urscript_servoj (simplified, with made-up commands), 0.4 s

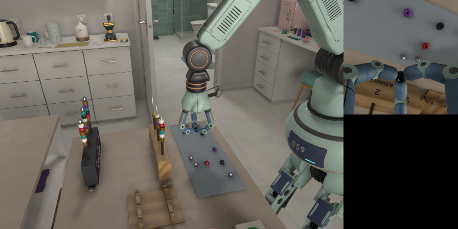R joints 19 22 111 5 39 -86, 414 -152 99, 0 0 -100, 45 89 0, 10, tips 0 -13 131, 11 6 131, -11 6 131. Torso joints 254. Base. Camera 816 456 562, -41 -78 -48, -88 48 -3
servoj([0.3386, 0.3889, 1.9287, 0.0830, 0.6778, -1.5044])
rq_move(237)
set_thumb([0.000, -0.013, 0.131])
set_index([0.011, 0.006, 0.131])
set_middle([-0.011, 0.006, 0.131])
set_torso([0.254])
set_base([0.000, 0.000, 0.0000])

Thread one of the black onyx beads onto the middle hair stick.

servoj([0.3703, 0.3928, 1.5787, 0.0745, 1.0276, -1.1864])
rq_move(255)
set_thumb([0.000, -0.009, 0.129])
set_index([0.005, 0.003, 0.127])
set_middle([-0.005, 0.003, 0.127])
